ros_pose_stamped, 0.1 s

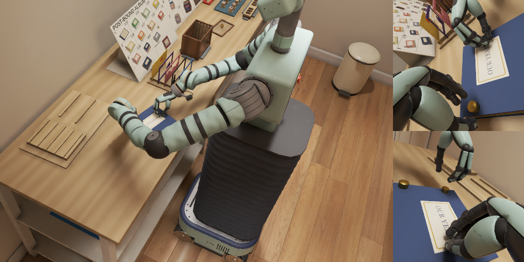R 402 61 38, -5 40 -91, 88 45 15, 2, tips 12 32 104, 20 46 106, 5 47 105. L 476 191 69, -1 2 -100, -25 97 2, 28, tips 12 -19 105, 20 -60 106, 5 -60 105. Base. Camera -69 1115 1322, 17 -62 -76, -91 -40 11
right_pose: {position: {x: 0.4022, y: 0.0612, z: 0.0380}, orientation: {x: -0.498, y: -0.842, z: -0.163, w: 0.128}}
right_gripper: {position: 0.0018}
right_thumb: {thumb_x: 0.0125, thumb_y: 0.0321, thumb_z: 0.1044}
right_index: {index_x: 0.0202, index_y: 0.0463, index_z: 0.1057}
right_middle: {middle_x: 0.0052, middle_y: 0.0467, middle_z: 0.1051}
left_pose: {position: {x: 0.4758, y: 0.1914, z: 0.0694}, orientation: {x: 0.129, y: -0.992, z: -0.009, w: 0.004}}
left_gripper: {position: 0.0281}
left_thumb: {thumb_x: 0.0121, thumb_y: -0.0191, thumb_z: 0.1046}
left_index: {index_x: 0.0204, index_y: -0.0596, index_z: 0.1057}
left_middle: {middle_x: 0.0050, middle_y: -0.0600, middle_z: 0.1051}
base: {forward: 0.0000, left: 0.0000, turn_left: 0.000}

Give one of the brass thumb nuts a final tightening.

right_pose: {position: {x: 0.4014, y: 0.0601, z: 0.0278}, orientation: {x: -0.500, y: -0.842, z: -0.157, w: 0.132}}
right_gripper: {position: 0.0067}
right_thumb: {thumb_x: 0.0122, thumb_y: 0.0322, thumb_z: 0.1044}
right_index: {index_x: 0.0203, index_y: 0.0465, index_z: 0.1057}
right_middle: {middle_x: 0.0051, middle_y: 0.0552, middle_z: 0.1102}
left_pose: {position: {x: 0.4976, y: 0.1884, z: 0.0697}, orientation: {x: 0.193, y: -0.981, z: -0.006, w: 0.002}}
left_gripper: {position: 0.0283}
left_thumb: {thumb_x: 0.0122, thumb_y: -0.0188, thumb_z: 0.1046}
left_index: {index_x: 0.0204, index_y: -0.0597, index_z: 0.1057}
left_middle: {middle_x: 0.0058, middle_y: -0.0598, middle_z: 0.1059}
